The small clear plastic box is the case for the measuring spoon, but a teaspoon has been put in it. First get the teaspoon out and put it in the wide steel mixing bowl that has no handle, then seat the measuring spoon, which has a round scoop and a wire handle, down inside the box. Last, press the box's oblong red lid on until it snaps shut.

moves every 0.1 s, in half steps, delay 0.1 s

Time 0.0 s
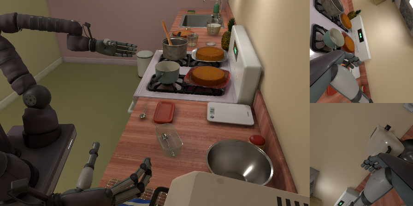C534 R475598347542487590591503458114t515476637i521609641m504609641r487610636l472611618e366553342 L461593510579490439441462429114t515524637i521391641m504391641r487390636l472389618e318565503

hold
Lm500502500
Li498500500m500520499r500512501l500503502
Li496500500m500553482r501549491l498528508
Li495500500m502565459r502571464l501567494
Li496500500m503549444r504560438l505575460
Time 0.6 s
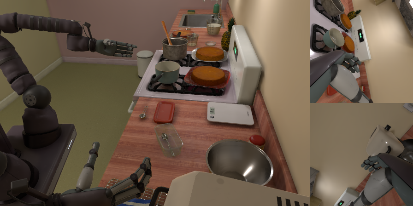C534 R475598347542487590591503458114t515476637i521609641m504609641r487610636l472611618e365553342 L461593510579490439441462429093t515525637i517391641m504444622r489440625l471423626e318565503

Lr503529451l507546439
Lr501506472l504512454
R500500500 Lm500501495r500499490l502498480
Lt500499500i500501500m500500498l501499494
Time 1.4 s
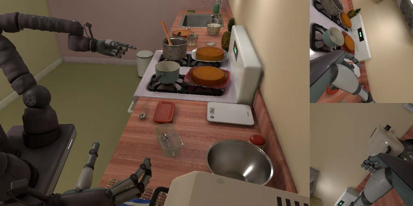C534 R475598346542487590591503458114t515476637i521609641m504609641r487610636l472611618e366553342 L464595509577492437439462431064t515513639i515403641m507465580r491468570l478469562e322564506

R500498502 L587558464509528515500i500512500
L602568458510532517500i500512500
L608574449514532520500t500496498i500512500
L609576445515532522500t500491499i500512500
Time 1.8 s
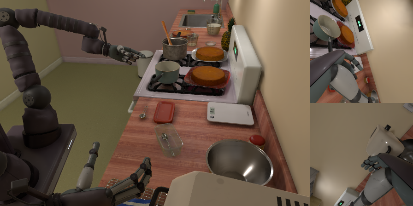C534 R475598347542487590591503458114t515476637i521609641m504609641r487610636l472611618e365553342 L479605502565502424431459440050t515506640i515419641m507465580r491468570l478469562e344557511

L605576438520530526500t500489500i500512500
L601576435524528527500t500489500i500512500
L594574431528526528500t500490500i500512500
L585572427532522529500t500492500i500510500
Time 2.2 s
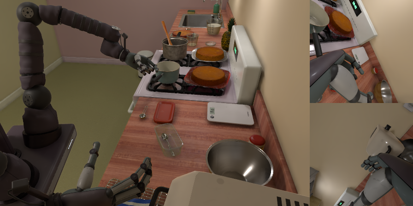C534 R475598347542487590591503458114t515476637i521609641m504609641r487610636l472611618e365553342 L495619491550520416428456446028t515492640i515434641m507465580r491468570l478469562e371554505

L573568426534518529500t500493500i500505500
L562562427538514528500t500493500i500503500
L551554428541510527500t500492500
L543546428543506525500
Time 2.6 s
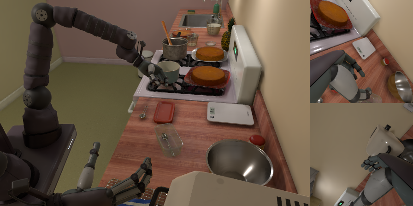C534 R475598347542487590591503458114t515476637i521609641m504609641r487610636l472611618e365553342 L505631479536544418430455445016t515483640i515440641m507465580r491468570l478469562e387554496

L534542430546502524500t500491498i501511496m500500498r500499498l500499499
L527538433546500522500t500495500i500501500m499500500r500499500l500499500
L519534435546498520500t500493499i500506498m500500499r500500499
L512530437546496520500t501486497i501511496m500500497r500500497l500500497
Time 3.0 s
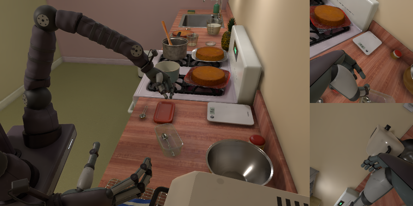C534 R475598347542487590591503458114t515476637i521609641m504609641r487610636l472611618e365553342 L510640469527568432435460435006t515475639i516444640m506465579r491467570l478468562e395553477

L505526439547494518500t499500500i499496501m500500501r500501500l500500501e523524328
L503524441547494518500m500500502
L498524442547492516500t499508502l500500502
R498498501 L496522443547492516500
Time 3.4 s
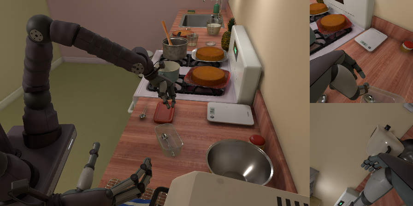C534 R475598346542487590591503458114t515476637i521609641m504609641r487610636l472611618e365553342 L511645460521586453441473424006t515474639i515441640m507465580r491468570l478468563e398558450

L490522442548492514500
L488520443548492514500
L486522443548490514500
L483520444548490512500
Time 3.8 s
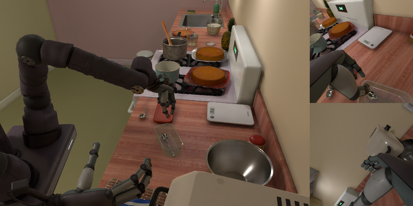C534 R475598346542487590591503458114t515476637i521609641m504609641r487610636l472611618e365553342 L509650452515597479446490416008t515475639i515441641m507465580r491468570l478468563e398569427

L481522444548488512500
L478520447548488512500
L476520447547488512500
L475518450543490509500
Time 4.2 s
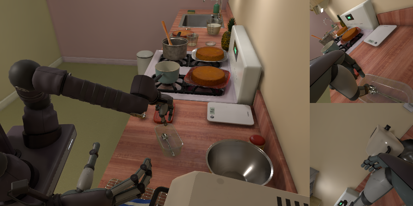C534 R475598346542487590591503458114t515476637i521609641m504609641r487610636l472611618e365553342 L506653444508599506452510413008t515475639i515441641m507465580r491468570l478468563e397583411

L478516457535492507500
L483512469528494505500
L488508481517496504500
hold
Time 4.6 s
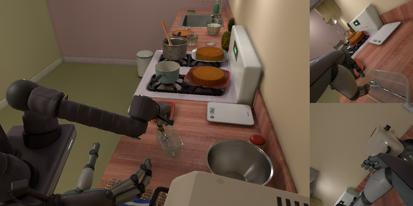C534 R475598346542487590591503458114t515476637i521609641m504609641r487610636l472611618e365553342 L503656439504597524455524414008t515475639i515441641m507465580r491468570l478468563e396592403

hold
hold
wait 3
L497496505
hold
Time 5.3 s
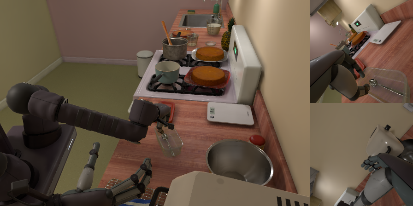C534 R475598346542487590591503458114t515476637i521609641m504609641r487610636l472611618e365553342 L503656438503597526455524414008t515475639i515441641m507465580r491468570l478468563e396593403

hold
hold
L500500502
L502512507
L509528513
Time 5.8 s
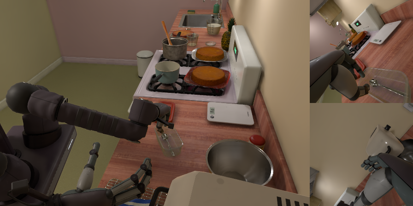C534 R475598346542487590591503458114t515476637i521609641m504609641r487610636l472611618e365553342 L503656438503597525455524414008t515475639i515441641m507465580r491468570l478468563e396593403

L514548518
L517560521500502500500
L514564516
L508560510
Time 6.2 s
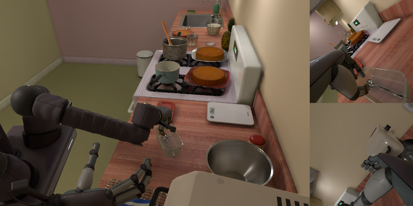C534 R475598346542487590591503458114t515476637i521609641m504609641r487610636l472611618e365553342 L505662441503597526455524414008t515475639i515441641m507465580r491468570l478468563e398596402

L502554507
L499546504
L497530503
hold
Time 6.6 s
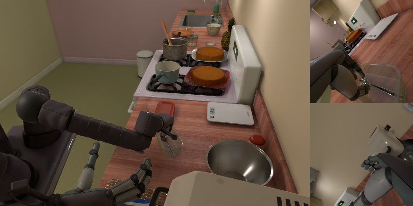C534 R475598346542487590591503458114t515476637i521609641m504609641r487610636l472611618e365553342 L506672442503597526454524414008t515475639i515441641m507465580r491468570l478468563e401601401

L498504501
hold
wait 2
L500500502
L500504502
